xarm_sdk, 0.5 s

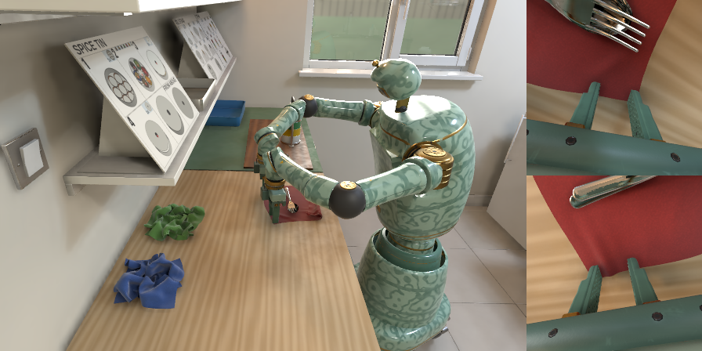R 610 -18 13, 1 0 -100, -5 100 0, 34. L 579 162 13, 0 -1 -100, -23 97 -1, 36. Base. Camera 615 1111 676, 0 -88 -47, -100 -1 2
right.set_servo_cartesian([610.4, -18.0, 13.3, 179.9, 0.3, -177.0])
right.set_gripper_position(264)
left.set_servo_cartesian([579.2, 162.1, 13.3, -179.6, -0.3, -166.6])
left.set_gripper_position(280)
base.move(0.0, 0.0, 0.0)

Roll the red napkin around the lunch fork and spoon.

right.set_servo_cartesian([610.9, -17.9, 10.5, 179.9, 0.3, -177.0])
right.set_gripper_position(240)
left.set_servo_cartesian([579.6, 162.2, 10.6, -179.2, -0.3, -166.6])
left.set_gripper_position(249)
base.move(0.1, 0.1, 0.0)
